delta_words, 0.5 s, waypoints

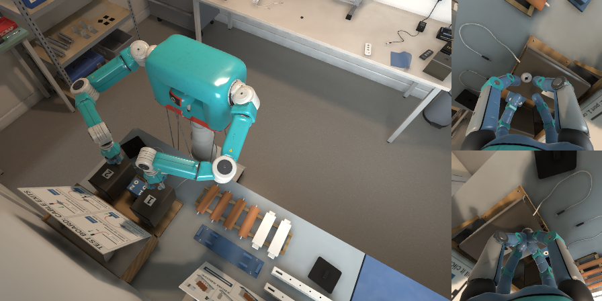R -496 1141 652, 0 100 0, 94 0 -35, 4, tips 0 -9 120, 8 0 120, 0 8 120, -8 0 120. L -279 1119 521, 1 100 0, 68 0 -73, 30, tips 0 22 123, 22 0 123, 0 -22 123, -22 0 123. Base. Camera 1337, 1 85 53, 100 -2 0

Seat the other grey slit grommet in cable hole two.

R down 8 open 7t500497503i504500504m500505503r494500504 L right 0 close 1i500500500m500500500r500500500 B500500500
